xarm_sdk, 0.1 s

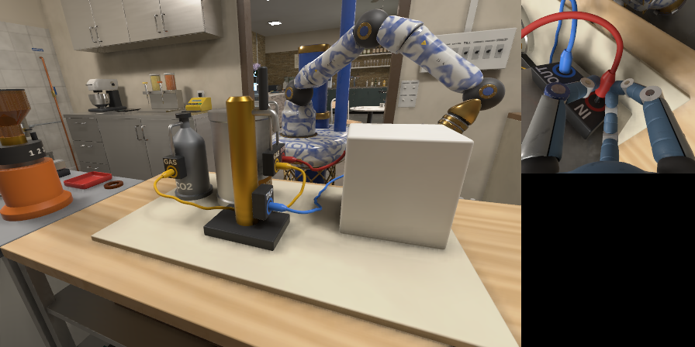R 321 379 867, 16 -55 -82, 5 83 -55, 9, tips 0 -19 147, 7 7 144, -3 8 144. Base. Camera 1049 305 1114, -84 -42 -34, -43 90 -4
arm.set_servo_cartesian([320.6, 378.9, 867.1, -145.9, 9.4, -177.0])
arm.set_gripper_position(55)
arm.move_thumb(0.0, -19.2, 147.4)
arm.move_index(7.0, 7.0, 144.1)
arm.move_middle(-3.5, 7.9, 143.6)
base.move(0.0, 0.0, 0.0)

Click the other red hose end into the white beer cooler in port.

arm.set_servo_cartesian([332.4, 380.4, 867.9, -146.1, 10.9, -176.2])
arm.set_gripper_position(77)
arm.move_thumb(0.0, 7.8, 132.4)
arm.move_index(-14.6, -8.3, 126.6)
arm.move_middle(14.2, -10.9, 125.8)
base.move(-0.2, 0.0, 0.0)
